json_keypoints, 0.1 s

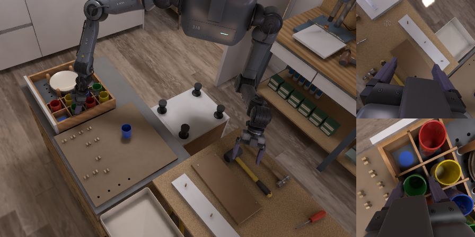R 318 -649 91, 20 -28 -94, -82 -57 0, 66. L 558 280 355, 50 0 -87, 0 -100 1, 94. Camera 1307 22 1443, -63 -5 -78, -22 97 11
{"right": {"points": [294.4, -615.0, 203.3, 353.7, -624.0, 90.8, 282.9, -673.5, 90.6]}, "left": {"points": [498.5, 280.5, 458.7, 558.4, 222.9, 355.1, 558.4, 336.9, 354.5]}}

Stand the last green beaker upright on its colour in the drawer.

{"right": {"points": [296.4, -613.6, 209.8, 355.9, -622.7, 97.2, 284.6, -672.5, 97.1]}, "left": {"points": [498.7, 280.9, 459.1, 558.7, 223.4, 355.4, 558.7, 337.4, 354.9]}}
